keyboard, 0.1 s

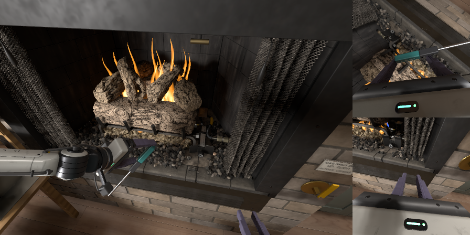R 228 577 192, 8 50 86, 100 0 -10, 34. L -127 495 385, 47 63 62, -69 70 -19, 105. Base. Head 6 40. Camera 1168, 0 64 77, 100 0 0

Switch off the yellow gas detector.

L> x1
